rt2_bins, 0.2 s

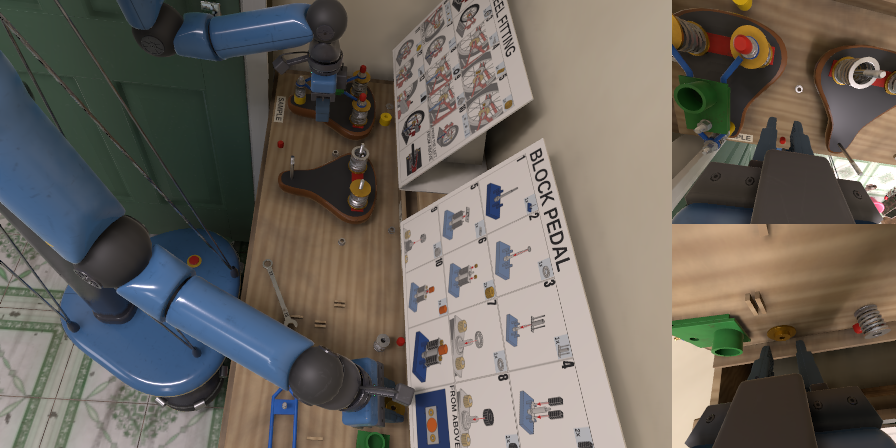R 612 -391 51, 64 0 -77, 0 100 0, 34. L 457 202 124, 5 -1 -100, 0 -100 1, 22. Base. Camera 432 -544 865, 7 52 -85, 99 3 11

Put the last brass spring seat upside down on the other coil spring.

0 133 128 118 128 128 128 162 128 128 128 128 128 128 195 128 128 128
